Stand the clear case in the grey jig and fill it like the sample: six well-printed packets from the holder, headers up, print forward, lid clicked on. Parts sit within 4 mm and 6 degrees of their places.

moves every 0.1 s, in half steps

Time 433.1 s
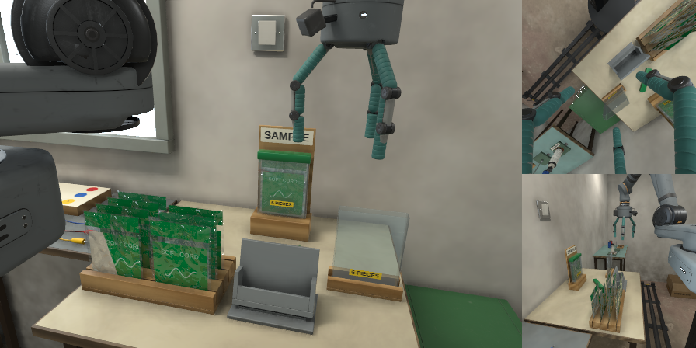C518 R532529373500600499402500520128e485428349

R500500500500500500460
R503504505500492500460
R509512511500480500460
R519526523500460500460
R529542536500438500460
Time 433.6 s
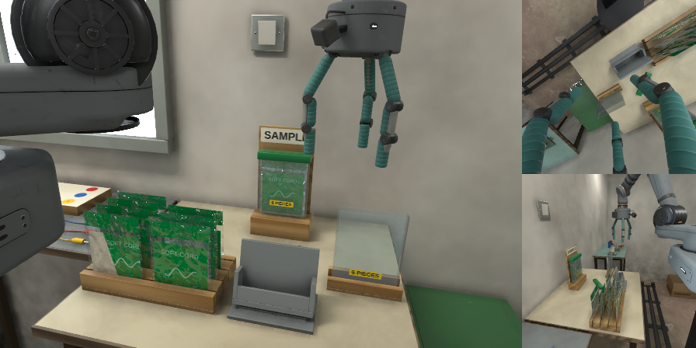C518 R535533377500600499400500497102e489430351

R539554544500420500460
R543558551500410500462
R543560553502408499500
R543560553502408499500
R542558552502410499500
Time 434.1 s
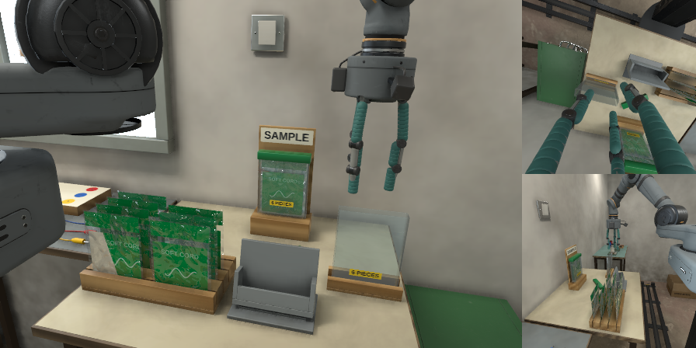C518 R545547389499600498430498429062e504444362

R541554547503414498500
R533542538503432498500
R520526525502456499500
R511514514502476499500
R506504506502490499500
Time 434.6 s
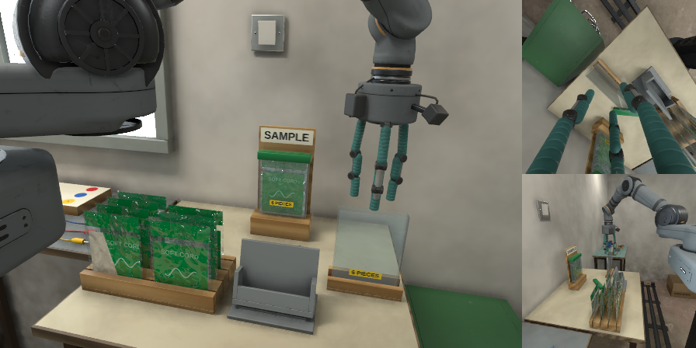C518 R553558398499600498477498403060e511456369

R503500501
hold
hold
R500506500
R501518502
